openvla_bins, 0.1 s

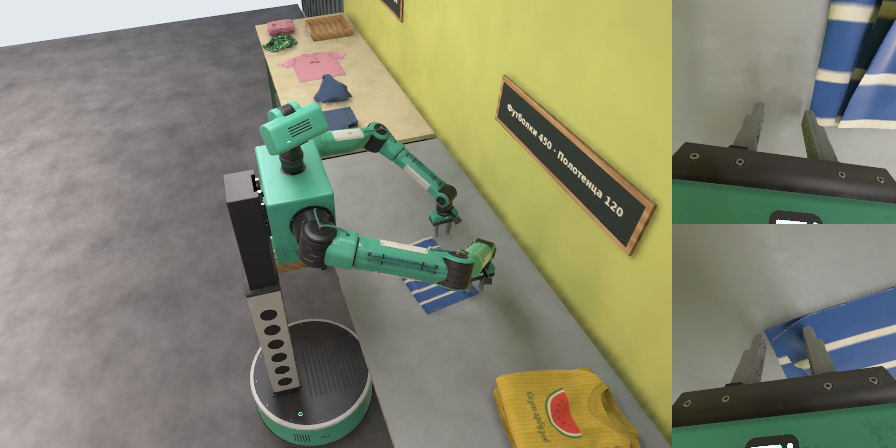R 532 246 1853, 5 74 67, -97 20 -16, 43. L 457 37 2086, 7 73 68, -96 23 -14, 43. Base. Camera 2297, -6 -73 -68

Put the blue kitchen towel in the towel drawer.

128 122 123 128 128 128 100 128 122 123 128 128 128 99 128 128 128
